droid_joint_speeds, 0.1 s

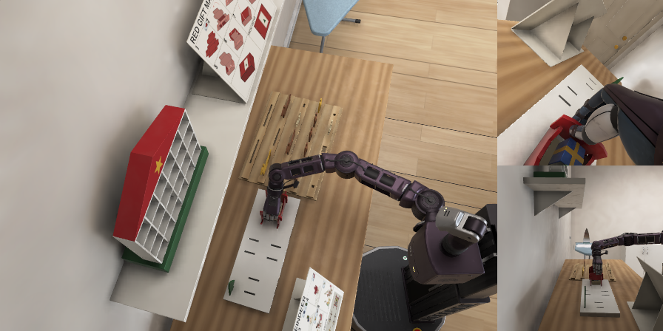R joints 84 41 -96 48 135 -70 -80, 593 -228 108, 0 9 -100, 25 97 9, 1, tips 12 32 104, 16 47 106, 3 46 105, -10 58 103, -23 59 92. Torso joints 655. Base. Camera 577 332 1794, 7 -42 -90, -100 1 -8

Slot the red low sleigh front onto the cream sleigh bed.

[-0.05, 0.00, 0.02, 0.00, -0.01, 0.03, -0.03, 0.99, 0.000, 0.000, 0.000, 0.000, 0.000, 0.000, 0.000, 0.000, 0.000, 0.000, 0.000, 0.000, 0.000, 0.000, 0.000, 0.000, 0.000, 0.000, 0.00]
